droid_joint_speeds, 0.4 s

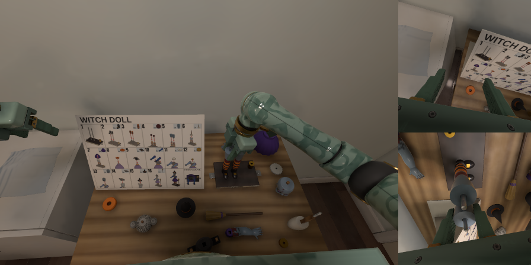R joints 45 31 -52 99 97 -112 -11, 433 -124 162, -5 25 -97, -99 -16 1, 30. L joints 66 84 -62 122 101 -90 -114, 426 395 324, 35 -1 -94, 1 -100 1, 67. Torso joints 390. Base. Head -3 52. Camera 123 -4 680, 61 -4 -79, -6 -100 0

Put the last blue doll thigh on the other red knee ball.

[0.00, 0.00, 0.00, -0.01, -0.01, 0.01, -0.01, 0.61, 0.00, 0.00, 0.00, 0.00, 0.00, 0.00, 0.00, 0.39, 0.000, 0.000, 0.000, 0.000, 0.00, 0.00]
